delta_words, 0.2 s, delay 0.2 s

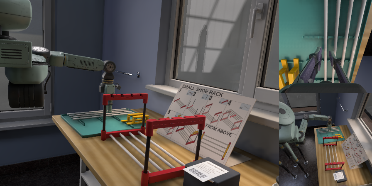R -169 338 1297, -1 100 0, -56 0 83, 23. Base. Camera 1200, 1 18 98, 100 -7 0

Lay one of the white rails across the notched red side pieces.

R right 1 down 30 away 1 tipaway 0 B500500500
